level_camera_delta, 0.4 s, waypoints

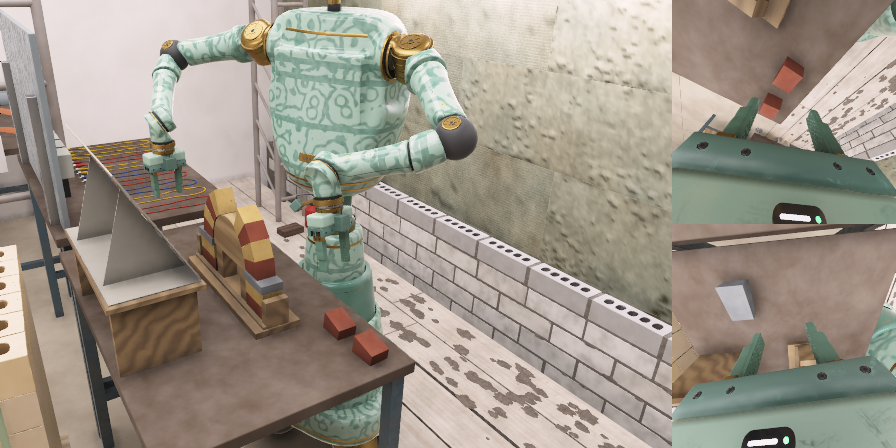R -483 619 1591, 1 100 0, 75 -1 66, 59. L 12 620 1171, 13 98 -18, 63 7 78, 68. Base. Camera 800, 1 41 91, 100 -2 0

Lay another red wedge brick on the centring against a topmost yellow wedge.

R500500500 L498613505487535479500 B500500500
